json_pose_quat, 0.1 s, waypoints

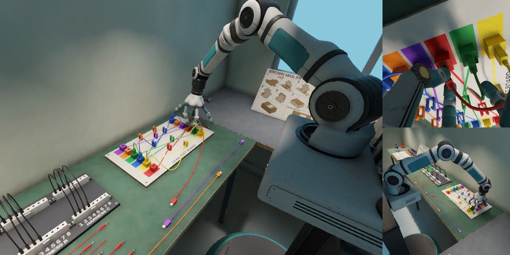R 613 -268 829, 3 21 -98, -19 96 21, 39, tips 0 -5 144, 111 -36 130, 34 46 146, -7 20 150, -111 -37 130. Base. Camera 162 532 1367, 41 -74 -54, -85 -52 7
{"arm": {"position": [0.613, -0.268, 0.829], "rotation": [0.025, -0.091, 0.990, 0.106], "gripper": 0.039, "thumb": [0.000, -0.005, 0.144], "index": [0.111, -0.036, 0.130], "middle": [0.034, 0.046, 0.146], "ring": [-0.007, 0.020, 0.150], "little": [-0.111, -0.037, 0.130]}, "base": [0.000, 0.000, 0.000]}

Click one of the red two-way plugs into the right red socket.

{"arm": {"position": [0.627, -0.267, 0.829], "rotation": [0.028, -0.098, 0.989, 0.105], "gripper": 0.025, "thumb": [0.000, 0.007, 0.137], "index": [0.113, -0.037, 0.129], "ring": [0.000, -0.001, 0.140], "little": [-0.111, -0.036, 0.129]}}
